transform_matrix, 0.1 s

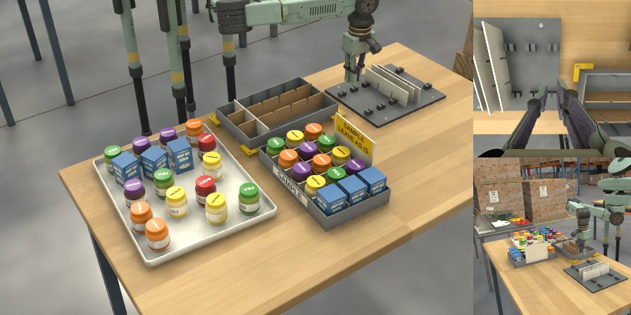R 713 28 105, 0 -1 -100, -31 -95 1, 17. Base. Camera 1416 -1319 1009, -52 58 -63, 77 64 -4
matrix: 0.949 -0.314 -0.003 0.713 -0.314 -0.949 -0.007 0.028 -0.001 0.007 -1.000 0.105; gripper: 0.017
base: 0.000 0.000 0.000

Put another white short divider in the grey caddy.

matrix: 0.949 -0.314 0.004 0.742 -0.314 -0.949 -0.004 0.078 0.005 0.002 -1.000 0.101
